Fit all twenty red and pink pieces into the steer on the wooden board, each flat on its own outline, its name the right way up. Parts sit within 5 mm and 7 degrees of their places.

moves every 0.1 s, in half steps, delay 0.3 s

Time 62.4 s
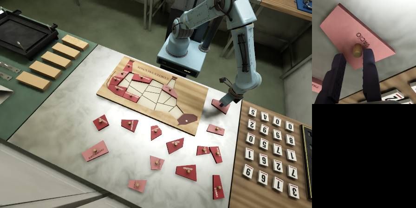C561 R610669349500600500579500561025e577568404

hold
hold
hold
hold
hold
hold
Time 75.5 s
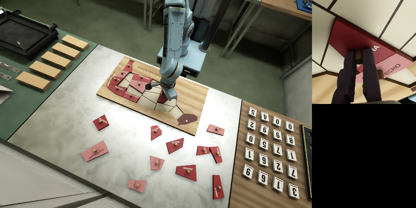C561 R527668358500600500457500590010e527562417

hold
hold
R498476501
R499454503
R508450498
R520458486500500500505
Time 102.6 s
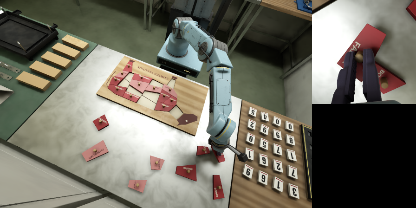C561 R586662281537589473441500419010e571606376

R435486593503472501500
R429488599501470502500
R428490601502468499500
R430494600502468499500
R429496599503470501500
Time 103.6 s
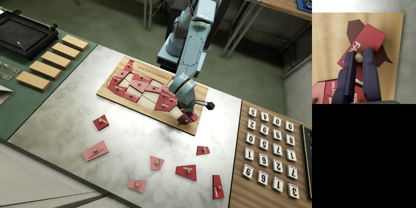C561 R554652327545589492484500401010e551570400

R425510600503468501500
R426512598502470499500
R428510597500470500500
R436510586501472502500
R448512571503478501500
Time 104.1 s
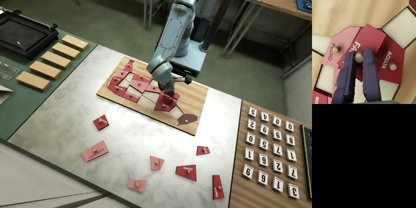C561 R534653354545589506514500401010e540562412

R465518547503486501500
R477524530500492500500
R491528513500496500500
R496528504
R500520500
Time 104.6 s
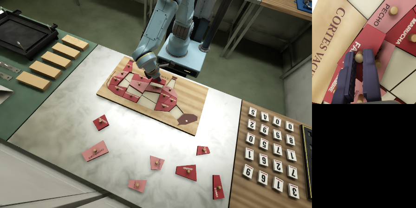C561 R519657375543589516535500406010e533559418

R499508498
hold
R500500500
hold
hold
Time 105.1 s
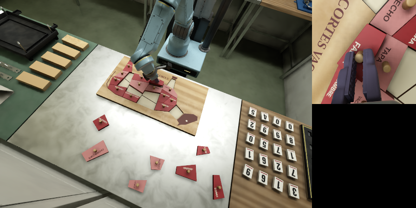C561 R518663377543589517536500407010e531561416

R501504497500498500500
R501508497
R501512497500498500500
R500514500
R500516500
R500514500500502500500
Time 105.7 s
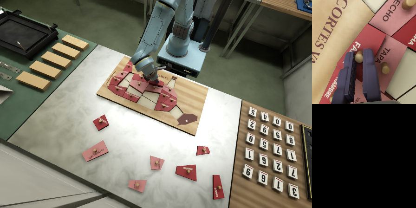C561 R518664376542589517537500407010e530562416

R500510500
hold
R500502500
hold
hold
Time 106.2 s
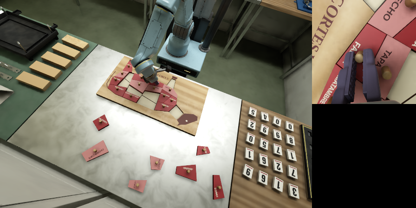C561 R518667376543589517537500407010e529563414

R500502500500500500510
hold
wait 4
R502476499
R502454495
R500450487500506500500
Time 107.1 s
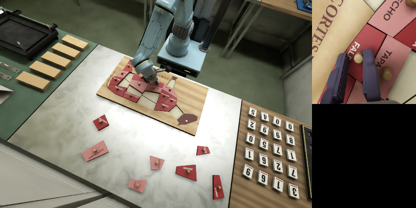C561 R518667376543589517537500407020e529564414

R499458471500514500505
R498472447502528499500
R498484420501542497500
R499490391500558496500
R497488369498570496500
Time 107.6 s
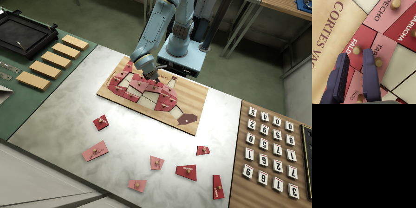C561 R518658373543589515532500405021e532560417

R495492361498574496500
R493494358498576496500
R492496360496576497500
R492500359496576497500
R490504360496576497500
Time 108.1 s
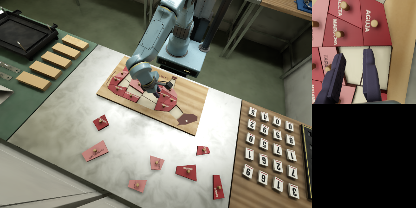C561 R518654343547588489477501403025e533568406

R489508362496576500500
R489512367496574500500
R490516373496570500500
R488524387496562500500
R491528402494554501500
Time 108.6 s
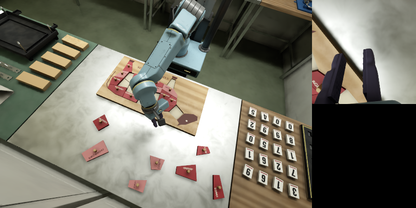C561 R515654305530586460419501441025e541582390

R493532428496540500500
R496532453496526500500
R496522475496514502500
R497510490
hold
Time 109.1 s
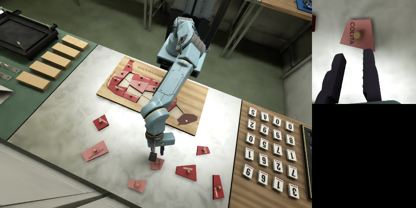C561 R513660277506585448400501490025e547607375

hold
hold
R507504501
R513508500500502500500
R512512496
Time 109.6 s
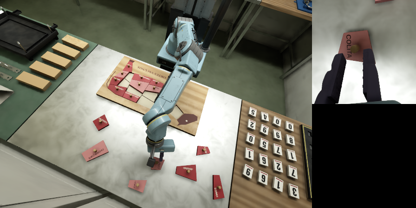C561 R513663273502585447400500496025e547611374

R503516492
R500522491
R501526493
R504518494
R504512498500500500474
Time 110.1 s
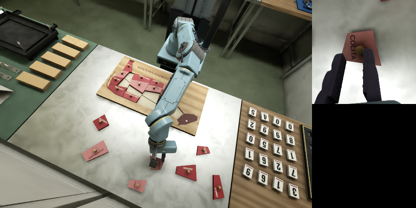C561 R515665273501585447400500497025e548612373

hold
hold
hold
hold
hold
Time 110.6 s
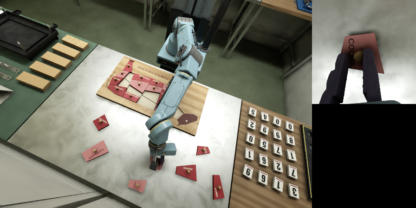C561 R515670272501585447400500497015e548615372

hold
hold
R500478500
R498454501
R494442510500496500500
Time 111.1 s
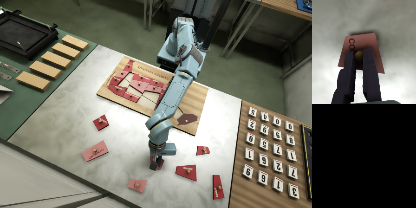C561 R515670272501585447400500497010e548615372

R489448523500490500500
R482456545500484500500
R473466567502476499500
R464478592502466499500e478418545
R455486610502460499500
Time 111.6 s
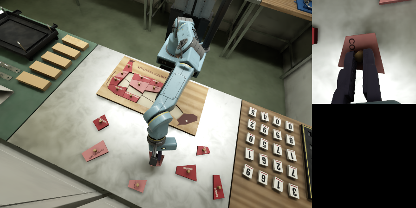C561 R513658275504585447400500492010e547609375

R451490621502456499500
R449492622502456499500
R451494621502456499500
R449496622502454499500
R448500623502454499500
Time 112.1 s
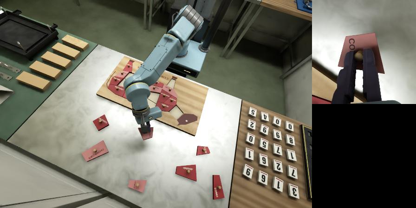C561 R502653303522585451409500458010e539586388

R449502622502456499500
R448506624500454500500
R447508625500454500500
R447510621502456499500
R447512621502456499500
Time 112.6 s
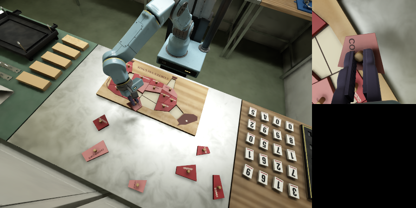C561 R488652337540585465434499425010e523575403

R453514607502462499500
R461514587503468501500
R473518558503478501500
R484526535502488499500
R493530517
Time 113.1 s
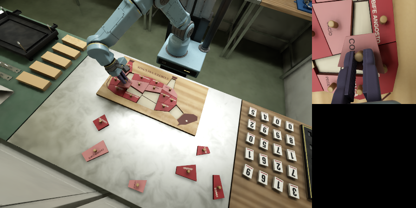C561 R475655368550585482468499405010e509572416

R496530506
R498520501
hold
hold
hold
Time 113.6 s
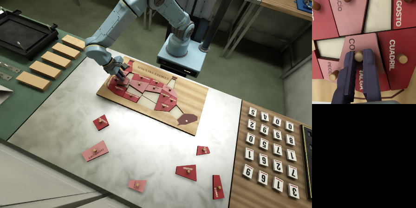C561 R472662375552585487475500403010e504575417

R503504496500498500500
R504510496
R503514496
R500514500
R497514499
R497512499
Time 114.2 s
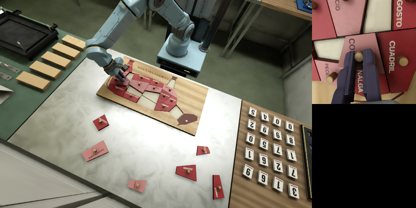C561 R473664374552585488476500403010e504576417

R499510498
R500506500
R500504500
hold
hold
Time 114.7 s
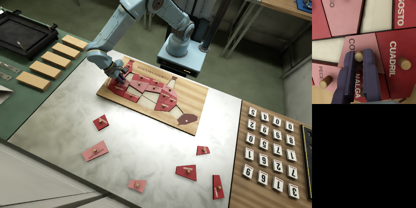C561 R472667374551585488476500403010e503578415

R500502500500500500510
hold
hold
hold
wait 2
R501478497
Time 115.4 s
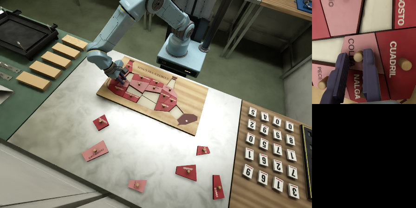C561 R472667374552585487476500403020e503578415

R499454494
R495448489501506502500
R489456479501512502505
R484468459500522500500
R473480437499532503500
R462488416502544504500
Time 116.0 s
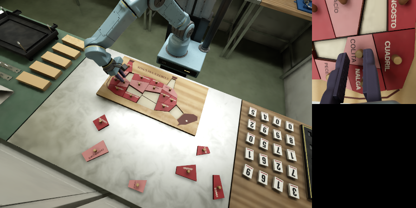C561 R472660372551585487474500403020e505575417

R457488401502554504500
R452494392502558504500
R450500391502560504500
R450512391503560505500
R452524396503558505500
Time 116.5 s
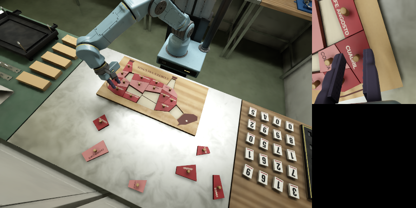C561 R464654354542586472443501418025e505580410

R456530408502552504500
R463534427501542502500
R476532452499528503500
R485530470499518503500
R493518486
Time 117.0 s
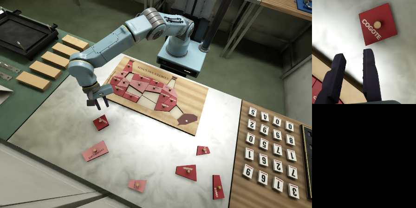C561 R451657326520589459409501458025e504599396

R496508496500504500500
R497502499500502500500
hold
hold
R504510498
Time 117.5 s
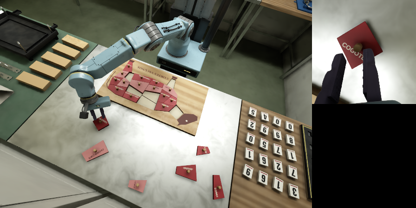C561 R447663318513589456404500472025e503608392

R509522496
R510528493
R506524495
R505520497
R504512498500498500474
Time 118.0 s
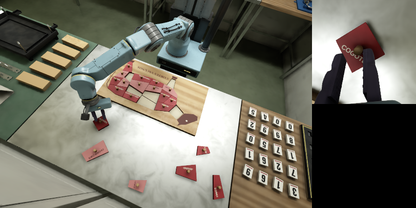C561 R448666317512589456404500472025e503608391

hold
R500502500
hold
hold
hold
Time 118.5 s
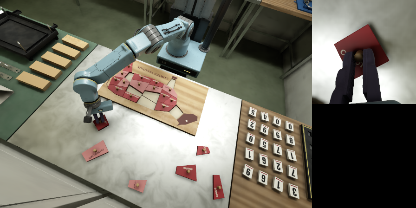C561 R449670317513589456404500472011e504610390

hold
hold
R500478500
R501454502
R511442504
R524446504
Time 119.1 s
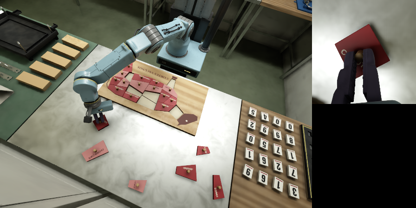C561 R449670317513589456404500472010e504610390

R547454505500498500500
R569464512
R596476517500496500500
R613484519e591416512
R620488520502496499500e593426516
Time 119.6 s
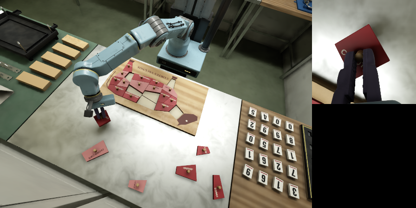C561 R455657318513589456404500471010e510599392

R623492521502494499500
R625494522
R625498522500496500500
R627502521500494500500
R623506521502494499500
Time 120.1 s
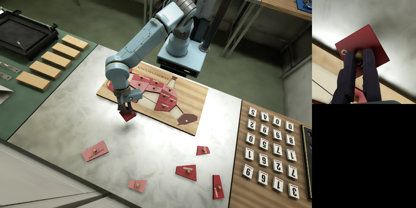C561 R485652323515589456405500467010e533577397

R623510521502496499500
R623512521500496500500
R606512518500496500500
R587512517502496499500
R562516511
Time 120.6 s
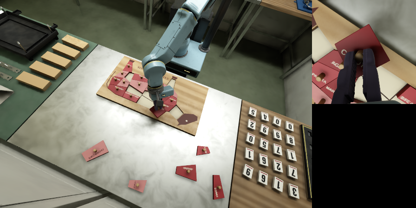C561 R520654329517589457407500463010e553565406

R537524506500498500500
R517528503
R504528500
R500520500
R498510501
